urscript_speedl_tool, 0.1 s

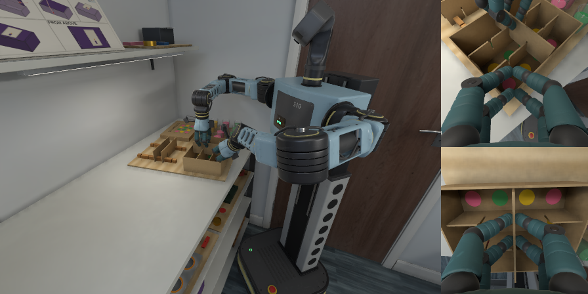R -78 456 868, 1 100 2, 26 -2 97, 0, tips 19 -7 130, 19 6 131, -19 7 130, -19 -7 130. L 4 449 754, -36 71 61, 86 0 51, 0, tips 19 4 130, 19 -9 131, -19 -7 130, -19 7 130. Base. Camera 555, 0 48 88, 100 -1 0

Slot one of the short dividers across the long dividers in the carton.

speedl(in_tool([0.003, 0.000, 0.069, 0.00, 0.00, 0.00]), a=5) # right
rq_move(254) # right
set_thumb([0.000, 0.000, 0.000]) # right
set_index([0.000, 0.000, 0.000]) # right
set_middle([0.000, 0.000, 0.000]) # right
set_ring([0.000, 0.000, 0.000]) # right
speedl(in_tool([0.000, 0.000, 0.000, 0.00, 0.00, 0.00]), a=5) # left
rq_move(255) # left
set_thumb([0.000, 0.000, 0.000]) # left
set_index([0.000, 0.000, 0.000]) # left
set_middle([0.000, 0.000, 0.000]) # left
set_ring([0.000, 0.000, 0.000]) # left
set_base([0.000, 0.000, 0.00])
